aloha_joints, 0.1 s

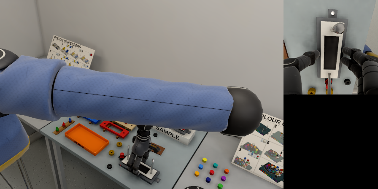R joints 88 62 -125 120 -59 -17 -36, 523 -397 37, -3 0 -100, -100 1 3, 59, tips 0 -41 177, 15 40 178, -15 40 178. Torso joints 898. Base. Camera -131 -750 948, 72 41 -56, 54 -84 7
[1.544, 1.075, -2.186, 2.087, -1.026, -0.289, -0.627, 0.39, 0.000, -0.041, 0.177, 0.015, 0.040, 0.178, -0.015, 0.040, 0.178, 0.898, 0.000, 0.000, 0.000]

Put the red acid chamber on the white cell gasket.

[1.581, 1.087, -2.174, 2.119, -1.067, -0.271, -0.602, 0.39, 0.000, -0.042, 0.177, 0.015, 0.041, 0.178, -0.015, 0.041, 0.178, 0.903, 0.000, 0.000, 0.000]
